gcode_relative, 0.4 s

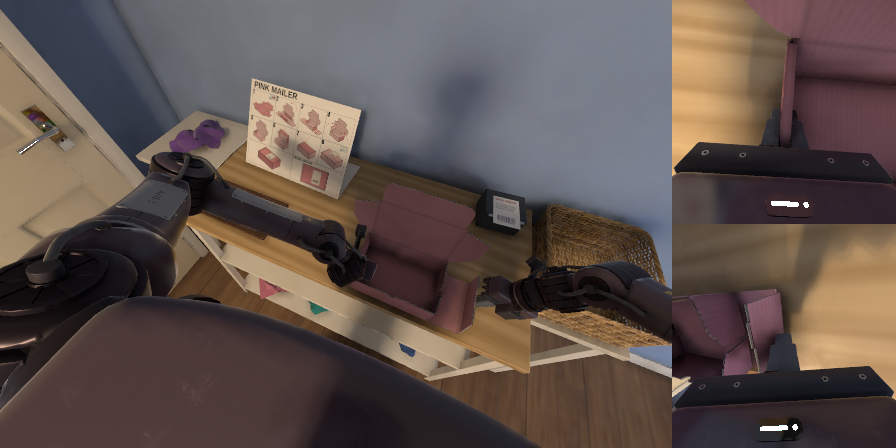R 458 -213 43, 4 36 -93, 0 -93 -37, 0. L 449 108 26, 55 0 -84, 0 -100 0, 9. Base. Camera 116 29 701, 52 24 -82, 42 -91 0

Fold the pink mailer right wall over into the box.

T1 G91 G1 X-2.3 Y19.7 Z26.8 A6.7 B-7.5 C-3.9 S50.1
T2 G91 G1 X0.0 Y0.0 Z0.0 A0.0 B0.0 C0.0 S8.6
